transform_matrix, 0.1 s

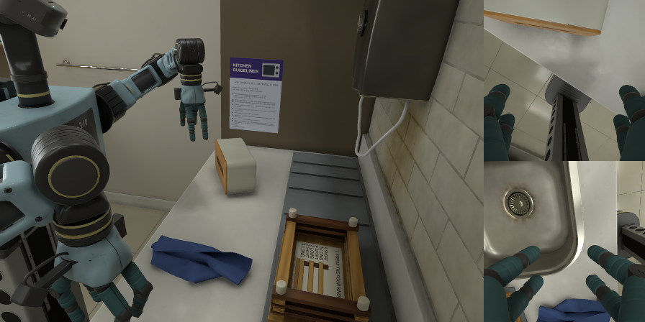R 367 -346 188, 1 -1 -100, -97 24 -1, 49, tips 19 -33 131, 19 32 131, -19 33 131, -19 -32 131. L 323 262 220, 0 -1 -100, 49 -87 1, 112, tips 19 66 131, 19 -65 131, -19 -65 131, -19 66 131. Base. Camera 576 -615 563, -11 89 -45, 99 13 2
right matrix: -0.238 -0.971 0.012 0.367 -0.971 0.238 -0.007 -0.346 0.005 -0.013 -1.000 0.188; gripper: 0.049; thumb: 0.019 -0.033 0.131; index: 0.019 0.032 0.131; middle: -0.019 0.033 0.131; ring: -0.019 -0.032 0.131
left matrix: 0.874 0.485 0.001 0.323 0.485 -0.874 -0.009 0.262 -0.004 0.009 -1.000 0.220; gripper: 0.112; thumb: 0.019 0.066 0.131; index: 0.019 -0.065 0.131; middle: -0.019 -0.065 0.131; ring: -0.019 0.066 0.131
base: 0.000 0.000 0.000

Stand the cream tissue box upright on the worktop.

right matrix: -0.167 -0.982 0.089 0.390 -0.984 0.172 0.050 -0.309 -0.064 -0.080 -0.995 0.180; gripper: 0.040; thumb: 0.019 -0.028 0.130; index: 0.019 0.025 0.130; middle: -0.019 0.026 0.130; ring: -0.019 -0.025 0.130
left matrix: 0.819 0.570 0.064 0.332 0.573 -0.812 -0.113 0.288 -0.012 0.129 -0.992 0.208; gripper: 0.100; thumb: 0.019 0.061 0.131; index: 0.019 -0.060 0.131; middle: -0.019 -0.060 0.131; ring: -0.019 0.061 0.131
